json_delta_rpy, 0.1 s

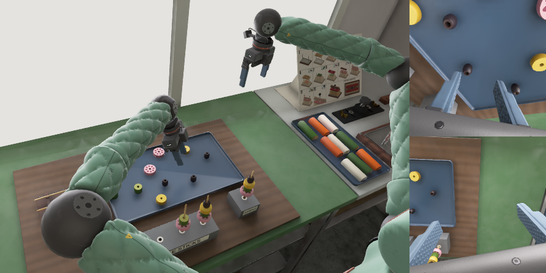R 763 -338 1197, 0 0 -100, 0 -100 0, 110. L 762 -14 988, -27 -21 -94, 62 -78 0, 49. Base. Camera 208 533 1809, 48 -56 -67, -68 -72 12

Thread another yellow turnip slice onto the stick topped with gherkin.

{"left": {"position": {"x": 13.6, "y": -16.3, "z": -3.8}, "rotation": {"roll": -1.2, "pitch": 1.4, "yaw": -0.5}}}
